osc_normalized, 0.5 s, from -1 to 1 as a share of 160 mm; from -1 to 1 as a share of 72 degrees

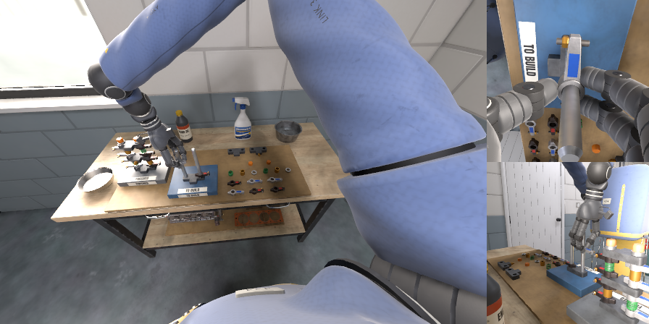R 672 113 168, -4 -22 -98, 99 -17 -1, 17, tips 0 -20 176, 15 19 178, -15 19 178. Base. Head -15 45. Camera 135 -23 656, 67 -18 -72, -26 -97 0

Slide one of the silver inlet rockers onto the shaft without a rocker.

[-0.004, 0.008, -0.413, -0.076, 0.016, -0.001, 0.97, 0.000, 0.000, 0.000, 0.000, 0.000, 0.000, 0.000, 0.000, 0.000, 0.000, 0.000, 0.000, 0.000, 0.000]
